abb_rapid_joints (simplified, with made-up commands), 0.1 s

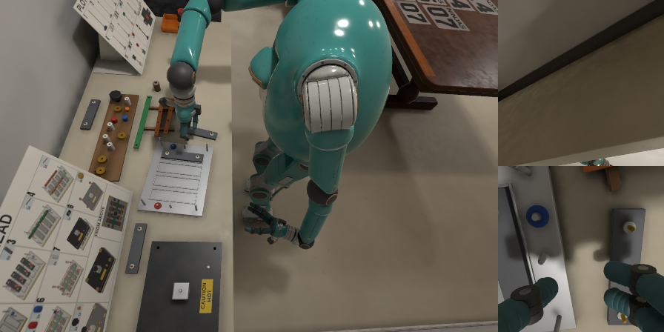R joints 93 11 -83 84 -100 80 4, 367 124 830, 0 1 -100, -4 -100 -1, 35, tips 0 -26 145, 12 26 146, -12 25 146. L joints -11 5 36 24 -42 104 -108, 102 322 610, 97 -19 14, 7 81 58, 126, tips 0 75 145, 12 -74 147, -12 -74 147. Torso joints 470. Base. Camera 182 637 1544, -4 -50 -86, -99 -12 12
T_ROB_R: MoveAbsJ [92.8,11.3,-82.6,84.2,-99.6,80.1,4.5], v10, fine, tool0;
T_ROB_R: g_MoveTo 34.7;
T_ROB_R: Set_thumb [0.0,-26.4,145.2];
T_ROB_R: Set_index [11.5,25.6,146.5];
T_ROB_R: Set_middle [-11.5,25.2,146.2];
T_ROB_L: MoveAbsJ [-11.0,4.7,35.8,23.9,-41.8,103.9,-107.5], v10, fine, tool0;
T_ROB_L: g_MoveTo 126.1;
T_ROB_L: Set_thumb [0.0,75.1,145.4];
T_ROB_L: Set_index [11.5,-74.1,146.5];
T_ROB_L: Set_middle [-11.5,-74.1,146.5];
Set_torso [470.2];
Set_base [0.0,0.0,0.0];

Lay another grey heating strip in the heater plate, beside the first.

T_ROB_R: MoveAbsJ [91.5,17.1,-83.4,92.4,-100.8,80.1,8.9], v400, fine, tool0;
T_ROB_R: g_MoveTo 34.8;
T_ROB_R: Set_thumb [0.0,-26.5,145.2];
T_ROB_R: Set_index [11.5,25.9,146.4];
T_ROB_R: Set_middle [-11.5,25.4,146.2];
T_ROB_L: MoveAbsJ [-11.0,4.7,35.8,23.8,-41.8,103.9,-107.6], v10, fine, tool0;
